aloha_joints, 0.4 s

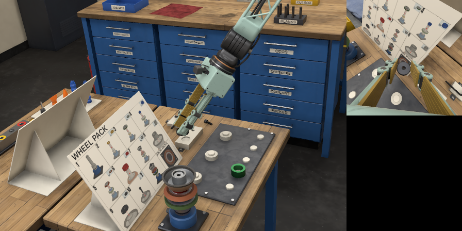R joints -8 37 110 91 18 62, 897 236 159, 47 39 -79, 65 -76 2, 42. Torso joints 145. Camera 239 1397 977, 44 -74 -50, -88 -46 -9
[-0.147, 0.639, 1.929, 1.586, 0.320, 1.080, 0.24, 0.145]

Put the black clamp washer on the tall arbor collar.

[-0.247, 0.586, 1.927, 1.390, 0.350, 1.266, 0.18, 0.145]
